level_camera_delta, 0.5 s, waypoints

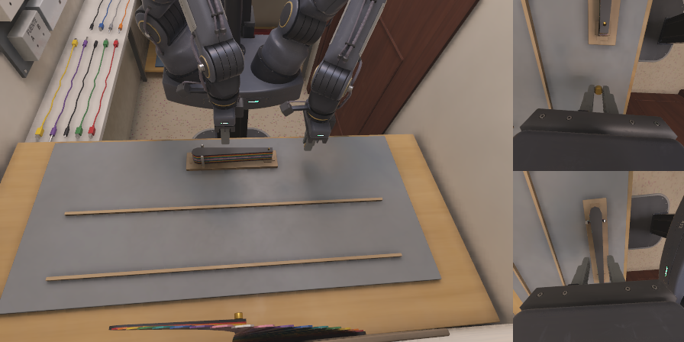R -40 589 472, 0 100 0, -9 0 100, 32. L 191 634 487, 0 100 0, -4 0 100, 15. Base. Camera 1552, 6 85 52, 100 -7 0

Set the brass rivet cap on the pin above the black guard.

R364492487500500500500 L410485496500500500494 B500500500
